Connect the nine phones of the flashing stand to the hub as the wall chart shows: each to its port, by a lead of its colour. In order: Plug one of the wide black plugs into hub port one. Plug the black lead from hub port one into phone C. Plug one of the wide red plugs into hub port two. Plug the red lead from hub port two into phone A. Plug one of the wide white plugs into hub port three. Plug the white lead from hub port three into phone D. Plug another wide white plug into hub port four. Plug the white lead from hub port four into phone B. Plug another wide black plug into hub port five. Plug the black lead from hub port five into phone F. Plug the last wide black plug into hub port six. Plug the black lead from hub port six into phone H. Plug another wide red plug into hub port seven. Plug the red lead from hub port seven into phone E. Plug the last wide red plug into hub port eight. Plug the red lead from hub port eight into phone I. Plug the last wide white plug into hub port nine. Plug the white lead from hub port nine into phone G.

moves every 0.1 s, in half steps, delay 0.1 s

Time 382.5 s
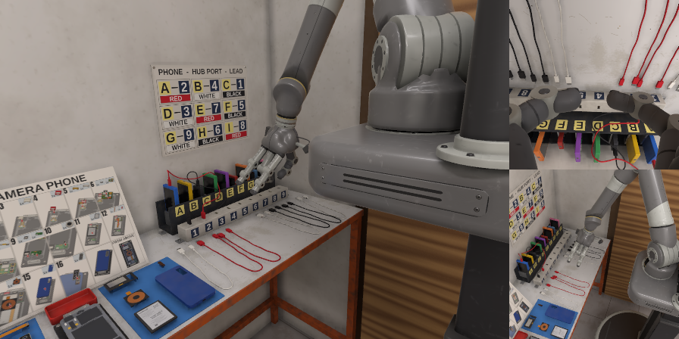C515 R511571482482597517429500429026t500474657i530625657m500524660r470625656e560418438

hold
R500500500501496498500
R503502499504492498500
R501506498505488496500
R502510497506482494500
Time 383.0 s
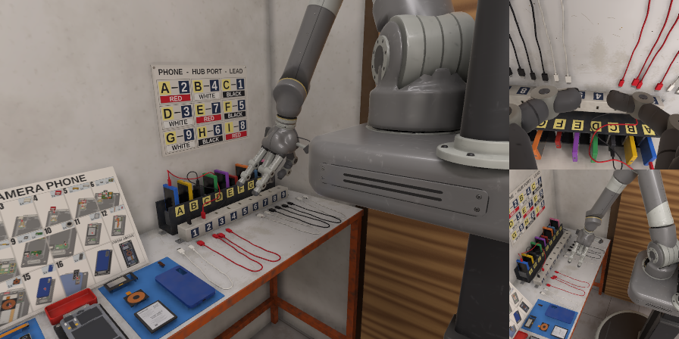C515 R511571482483597518432502426026t500474657i530625657m500524660r470625656e559417438

R503512495509474493500
R505512496511470493500
R502512497510470492500
R501514498510470492500
R503514502511468490500e412502475
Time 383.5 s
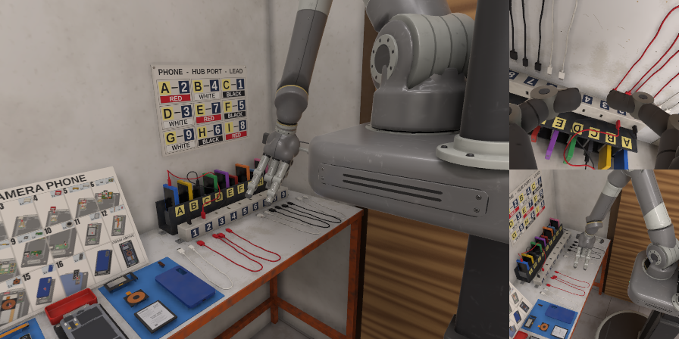C515 R512575481484596522454512412026t500474657i530625657m500524660r470625656e549417436

R499512502511468490500e412506473
R498512503511470490500
R500512507512470488500
R499512509510470487500
R498514508510470487500
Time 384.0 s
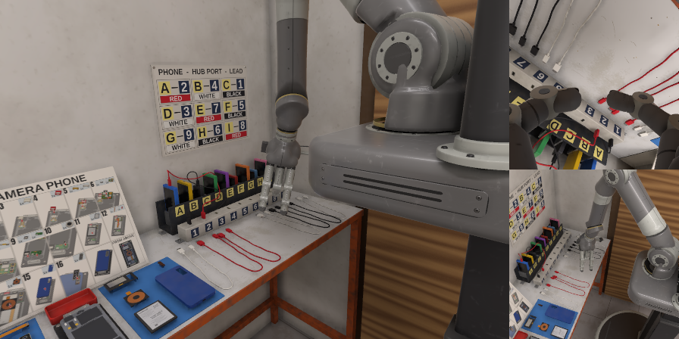C515 R512579482486595526485524404026t500474657i530625657m500524660r470625656e525420430

R499514509512470488500
R498514511510468487500
R497512510510468487500
R498512511509470489500
R497514512510470487500
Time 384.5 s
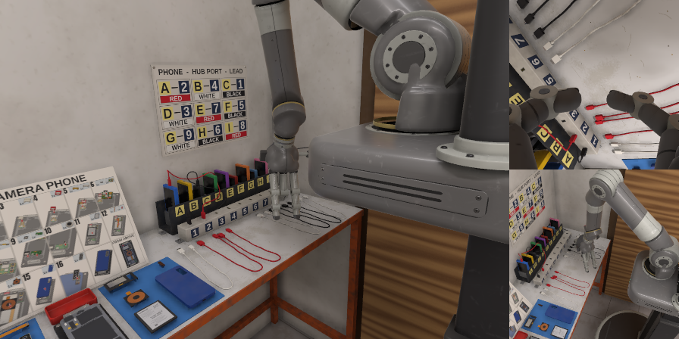C515 R512582485488594531518533407026t500474657i530625657m500524660r470625656e509426425

R496514514510470487500
R493514515510470487500
R496514514510472487500
R496514514508472486500
R495514516508470486500
